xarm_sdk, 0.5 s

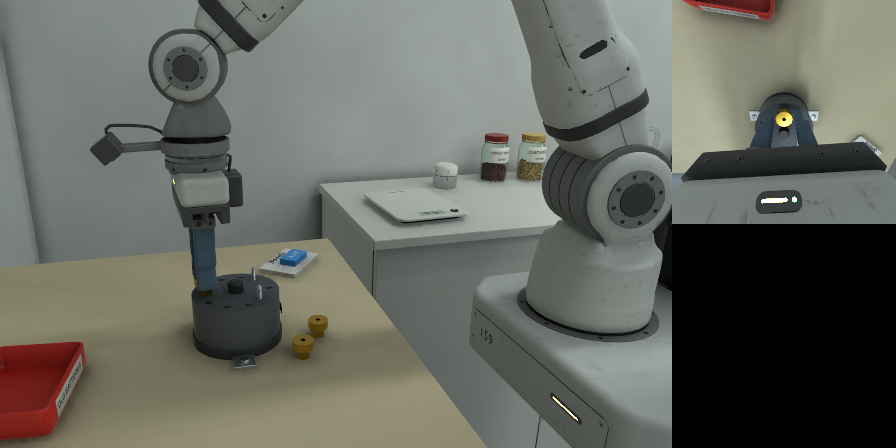R 522 -79 87, 1 0 -100, 6 -100 0, 29. Base. Camera 552 519 343, -28 -90 -32, -96 29 1
arm.set_servo_cartesian([522.4, -78.7, 86.7, 179.9, -0.4, 3.7])
arm.set_gripper_position(227)
base.move(0.0, 0.0, 0.0)

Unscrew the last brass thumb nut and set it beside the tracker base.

arm.set_servo_cartesian([522.6, -78.3, 86.5, 180.1, -0.3, -63.9])
base.move(0.1, 0.0, 0.0)
